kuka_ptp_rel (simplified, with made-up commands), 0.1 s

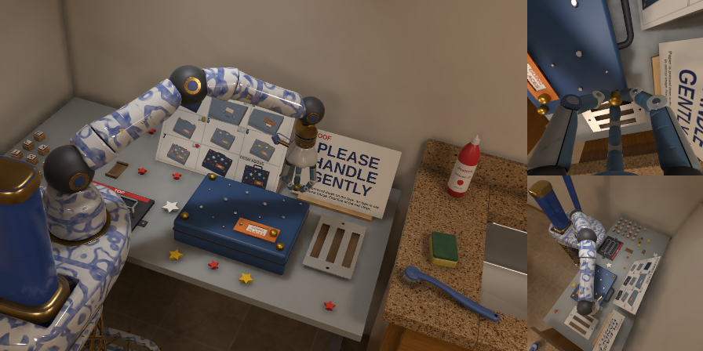R joints 37 60 -35 58 32 71 -17, 429 -480 149, -1 2 -100, 64 -77 -2, 18, tips 0 -16 147, 14 8 147, -17 9 147. Torso joints 582. Base. Camera -855 -627 1215, 76 15 -63, 26 -96 9

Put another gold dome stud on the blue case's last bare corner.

PTP_REL {A1 0.96, A2 1.66, A3 0.41, A4 -1.41, A5 0.23, A6 -0.45, A7 -0.15}
GRIP(3.8)
